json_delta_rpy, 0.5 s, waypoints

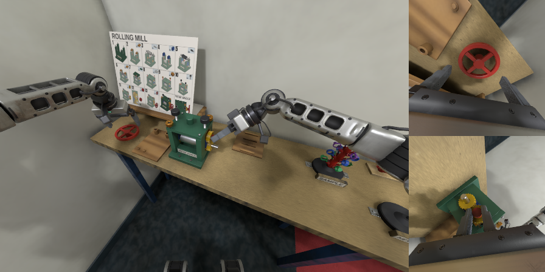R 461 -49 952, -6 77 -63, -79 35 50, 21. L 595 346 912, 26 3 -96, -10 99 1, 110. Base. Camera 119 -5 1290, 72 -1 -69, -1 -100 0

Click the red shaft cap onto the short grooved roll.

{"right": {"position": {"x": 2.7, "y": 7.6, "z": 0.8}, "rotation": {"roll": 1.3, "pitch": -1.0, "yaw": -0.9}, "grip": 0.09}, "left": {"position": {"x": 2.0, "y": 1.9, "z": -3.0}, "rotation": {"roll": -0.3, "pitch": 0.2, "yaw": 0.0}}, "base": {"forward": 0.3, "left": 0.5, "turn_left": 0.1}}
